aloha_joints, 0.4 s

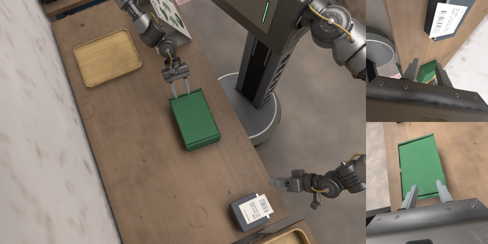R joints 70 35 -116 120 -16 -34 77, 405 -58 140, 25 59 -77, 92 -39 0, 47. L joints 61 85 -112 98 -5 24 -14, 391 470 141, 42 -59 -69, 72 -25 65, 44. Torso joints 866. Base. Camera 725 422 1325, -19 -30 -94, -74 66 -6
[1.061, 1.480, -1.961, 1.715, -0.089, 0.413, -0.246, 0.40, 1.215, 0.604, -2.024, 2.098, -0.280, -0.586, 1.346, 0.42, 0.866, 0.000, 0.000, 0.000]

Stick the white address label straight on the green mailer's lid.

[0.882, 1.376, -2.000, 1.394, 0.329, 0.642, -0.160, 0.40, 1.216, 0.607, -2.023, 2.097, -0.280, -0.581, 1.346, 0.42, 0.865, 0.000, 0.000, 0.001]
